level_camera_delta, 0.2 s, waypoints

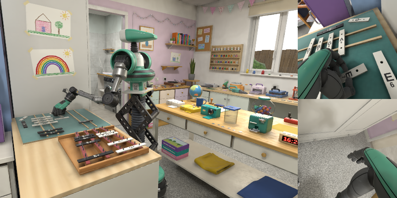R -338 379 1935, 27 96 7, -93 24 27, 96, tips 15 -12 123, 21 106 124, 4 106 125, -13 107 122, -28 104 102. L -671 436 1368, -18 98 12, 56 1 83, 7, tips 18 -30 107, 18 -61 109, 7 -43 68, -10 -40 60, -21 -39 55. Base. Camera 442, 1 20 98, 100 -3 0

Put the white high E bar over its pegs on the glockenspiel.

R500500500t500500500 L500499500500500500493t501490495i502510495m500500497r500499497l500499498 B500500500
